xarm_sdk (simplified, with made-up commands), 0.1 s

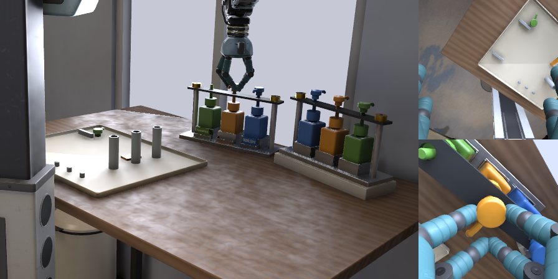R 531 -414 175, 0 -3 -100, 27 -96 3, 20, tips 19 -15 129, 19 21 130, -19 5 131, -19 -5 130. L 472 145 452, 0 0 -100, 0 -100 0, 112, tips 19 66 131, 19 -66 131, -19 -66 131, -19 66 131. Base. Camera -1075 -463 478, 96 7 -28, 9 -99 6
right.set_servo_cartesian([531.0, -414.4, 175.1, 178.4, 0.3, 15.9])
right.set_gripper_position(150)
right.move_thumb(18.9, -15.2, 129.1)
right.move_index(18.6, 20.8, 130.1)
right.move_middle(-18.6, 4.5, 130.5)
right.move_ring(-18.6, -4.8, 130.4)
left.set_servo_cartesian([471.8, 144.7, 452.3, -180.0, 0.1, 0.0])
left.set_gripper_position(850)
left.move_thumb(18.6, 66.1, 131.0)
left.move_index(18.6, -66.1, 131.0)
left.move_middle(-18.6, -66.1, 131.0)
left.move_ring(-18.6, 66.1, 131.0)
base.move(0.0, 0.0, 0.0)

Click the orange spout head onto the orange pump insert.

right.set_servo_cartesian([531.0, -414.2, 177.3, 178.5, 0.6, 15.9])
right.set_gripper_position(36)
right.move_thumb(18.7, 8.8, 117.5)
right.move_index(18.6, -19.2, 107.2)
right.move_middle(-18.6, -31.7, 101.7)
right.move_ring(-18.6, 30.8, 101.5)
left.set_servo_cartesian([472.2, 144.5, 452.1, -180.0, 0.2, 0.0])
